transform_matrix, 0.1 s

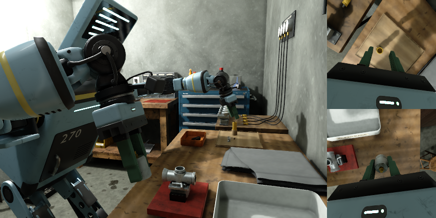R 567 -323 199, 32 -5 -94, 17 -98 12, 34. L 632 570 117, 32 17 -93, 51 -86 1, 46. Base. Camera 760 -640 376, -40 90 -18, 91 40 -3
right matrix: 0.931 0.172 0.323 0.567 0.200 -0.978 -0.055 -0.323 0.306 0.115 -0.945 0.199; gripper: 0.034
left matrix: 0.803 0.506 0.316 0.632 0.476 -0.862 0.172 0.570 0.359 0.012 -0.933 0.117; gripper: 0.046
base: 0.000 0.000 0.000

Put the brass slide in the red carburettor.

right matrix: 0.931 0.172 0.323 0.566 0.200 -0.978 -0.054 -0.323 0.307 0.115 -0.945 0.199; gripper: 0.025
left matrix: 0.802 0.505 0.317 0.633 0.474 -0.863 0.175 0.570 0.363 0.010 -0.932 0.112
